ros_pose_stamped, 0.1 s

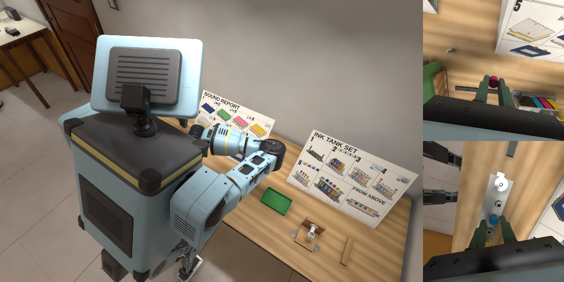R 301 -16 122, 0 0 -100, 86 50 0, 29. L 437 187 157, 0 -2 -100, -7 -100 2, 20. Base. Camera -160 -420 1037, 52 37 -77, 57 -82 -1
right_pose: {position: {x: 0.3006, y: -0.0160, z: 0.1224}, orientation: {x: 0.499, y: 0.867, z: -0.001, w: 0.003}}
right_gripper: {position: 0.0289}
left_pose: {position: {x: 0.4365, y: 0.1873, z: 0.1567}, orientation: {x: 0.999, y: -0.034, z: -0.001, w: 0.009}}
left_gripper: {position: 0.0197}
base: {forward: 0.0000, left: 0.0000, turn_left: 0.000}

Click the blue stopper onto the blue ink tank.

right_pose: {position: {x: 0.3232, y: -0.0378, z: 0.1454}, orientation: {x: 0.499, y: 0.867, z: -0.001, w: 0.003}}
right_gripper: {position: 0.0349}
left_pose: {position: {x: 0.4140, y: 0.1494, z: 0.1547}, orientation: {x: 0.994, y: -0.112, z: -0.002, w: 0.009}}
left_gripper: {position: 0.0063}
base: {forward: 0.0000, left: 0.0002, turn_left: 0.000}
